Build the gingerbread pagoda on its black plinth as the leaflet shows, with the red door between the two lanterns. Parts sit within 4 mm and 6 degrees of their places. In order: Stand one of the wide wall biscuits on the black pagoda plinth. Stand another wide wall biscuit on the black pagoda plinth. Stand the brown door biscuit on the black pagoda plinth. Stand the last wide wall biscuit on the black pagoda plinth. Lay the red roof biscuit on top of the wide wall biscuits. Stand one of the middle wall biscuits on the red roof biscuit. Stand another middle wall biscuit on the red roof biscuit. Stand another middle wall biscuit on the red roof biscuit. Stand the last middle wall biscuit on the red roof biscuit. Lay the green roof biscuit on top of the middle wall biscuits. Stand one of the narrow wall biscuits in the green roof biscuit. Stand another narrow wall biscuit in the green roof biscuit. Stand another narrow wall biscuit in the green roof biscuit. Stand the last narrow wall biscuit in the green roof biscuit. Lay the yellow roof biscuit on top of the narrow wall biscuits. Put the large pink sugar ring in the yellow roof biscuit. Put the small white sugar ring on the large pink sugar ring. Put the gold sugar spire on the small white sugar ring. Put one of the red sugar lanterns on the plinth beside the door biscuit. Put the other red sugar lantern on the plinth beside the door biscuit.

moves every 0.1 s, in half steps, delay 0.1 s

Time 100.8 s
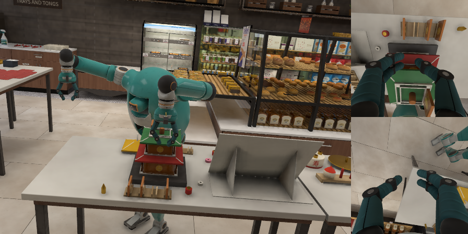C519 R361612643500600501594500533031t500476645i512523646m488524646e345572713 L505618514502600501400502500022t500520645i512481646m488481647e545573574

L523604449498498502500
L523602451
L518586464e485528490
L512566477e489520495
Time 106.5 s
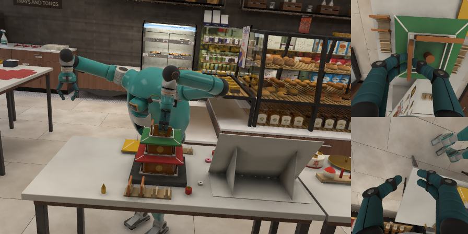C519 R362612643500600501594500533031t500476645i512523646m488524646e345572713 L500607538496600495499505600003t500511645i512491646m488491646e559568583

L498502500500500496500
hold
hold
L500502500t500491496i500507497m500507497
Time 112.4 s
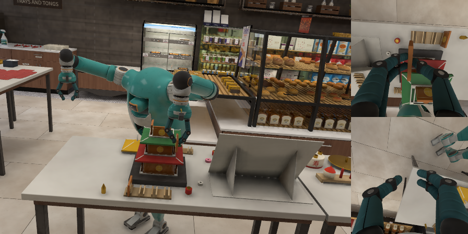C519 R361612643500600501594500533031t500476645i512523646m488524646e345572713 L519602515501600496400501499003t500511645i512491646m488491647e555568580

L494476609498500498500
L472498616
L460512613
L462522593
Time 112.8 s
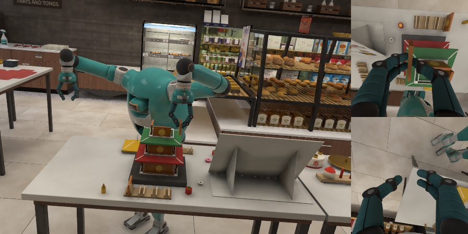C519 R361612643500600501594500533031t500476645i512523646m488524646e345572713 L517598538502600492400502499003t500511645i512491646m488491647e567566590

L471524567
L484516536502500502500
L491506511
hold
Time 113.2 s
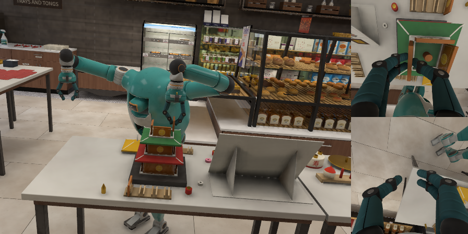C519 R361612643500600501594500533031t500476645i512523646m488524646e345572713 L512601549502600493400501499003t500511645i512491646m488491647e570566593

hold
L498508500500500496500
L496514500499498494500
L498516500
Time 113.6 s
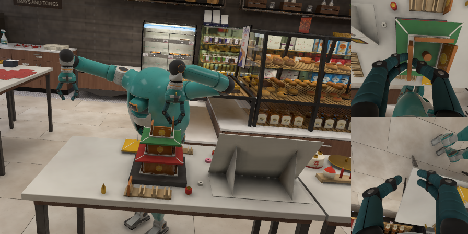C519 R361612643500600501594500533031t500476645i512523646m488524646e345572713 L511602550503600493400503499003t500511645i512491646m488491647e569566592

L500514500500500498500
L500510500
L498508500
L500506502
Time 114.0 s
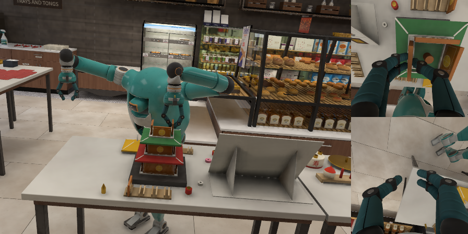C519 R361612643500600501594500533031t500476645i512523646m488524646e345572713 L511605550504600493400504499003t500511645i512491646m488491647e569566592

L500504502
L500504504
L501504506502500500500
L500508500510500499500
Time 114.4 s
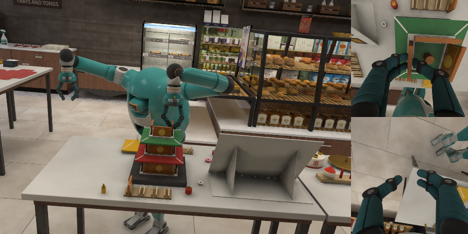C519 R361612643500600501594500533031t500476645i512523646m488524646e345572713 L511606550504600493400504499003t500511645i512491646m488491647e570566593

L499510494516500500500
L499508494
L500504498504500500500
hold
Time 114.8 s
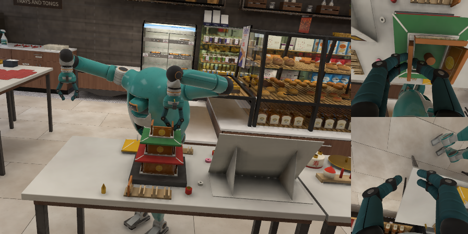C519 R361612643500600501594500533031t500476645i512523646m488524646e345572713 L511608550504600500400504499003t500511645i512491646m488491647e568567591

hold
Lt500491496i500507497m500508496
L500504500t500497499i500502499m500503499
Lt500501500i500499500m500499500
L500502500t500502500i500498500m500498500
L500494500t500503500i500497500m500497500
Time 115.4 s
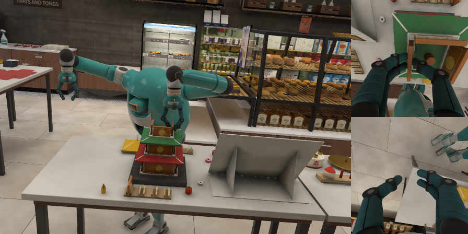C519 R361612643500600501594500533031t500476645i512523646m488524646e345572713 L511608550505600501400505499006t500513645i512490646m488490647e568567591

L500484500t500504500i500496500m500496500
L500464498t500508500i500492500m500491500
L497450494t500505500
L479450474m500495500
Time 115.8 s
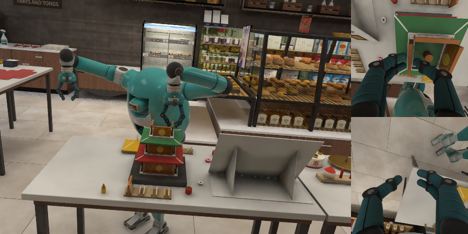C519 R361612643500600501594500533031t500476645i512523646m488524646e345572713 L511601549504600501400504499019t500519645i512483646m488483647e566566589

L458458448t500501500m500498500e439496454
L438472424498500500500
L424484410
L422518406500500502500
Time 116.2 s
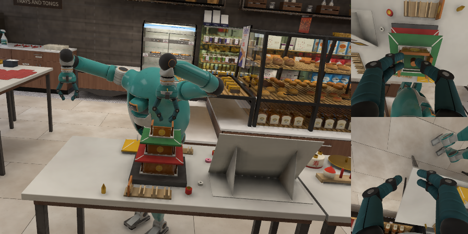C519 R361612643500600501594500533031t500476645i512523646m488524646e345572713 L499594534504600501400504499022t500520645i512481646m488481647e549566577

L426550409
L435578418498500502500
L442594428496500502500
L449606435496500502500
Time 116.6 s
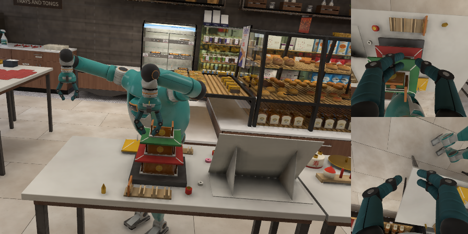C519 R361612643500600501594500533031t500476645i512523646m488524646e345572713 L484609517503600502400503499022t500520645i512481646m488481647e530571569

L454610443
L458614446498500504500
L463616452
L474604465
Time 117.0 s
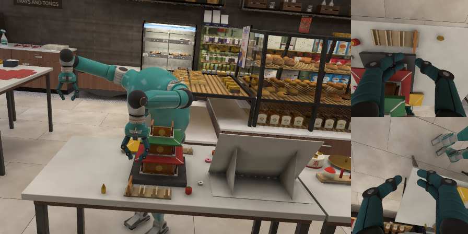C519 R361612643500600501594500533031t500476645i512523646m488524646e345572713 L475633505501600501400501499022t500520645i512481646m488481647e515582566

L484582480
L495546490
L500516498
hold
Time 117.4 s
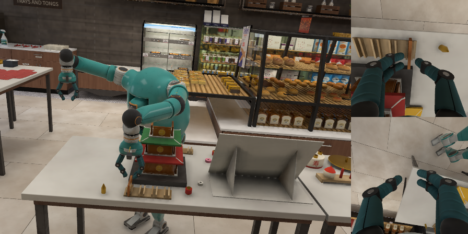C519 R361612643500600501594500533031t500476645i512523646m488524646e345572713 L473644502501600501400501499022t500520645i512481646m488481647e511587566

hold
L500520498t500496500i500504500m500505500
L500538498i500505500
L500542500t500496500m500506500
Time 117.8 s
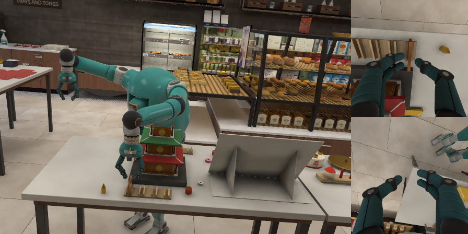C519 R361612643500600501594500533031t500476645i512523646m488524646e345572713 L473648502501600501400501499017t500518645i512483647m488484647e511590566

L500532500t500496500i500505500m500506500
L500522500t500496500i500505500m500506500
L500514500t500496500i500505500m500506500
L500508500t500496500i500505500m500506500
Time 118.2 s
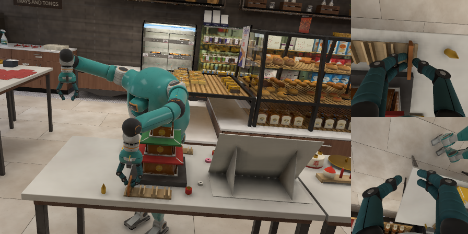C519 R361612643500600501594500533031t500476645i512523646m488524646e345572713 L473653502501600500400501499008t500514645i512488647m488489647e511592566

L500504500t500498500i500505500m500501499
Lt500499500i500501500m500502499
L500504500t500495497i500504498m500506497
Lt500490495i500507496m500510496
L500500500t500487494i500510495m500511495
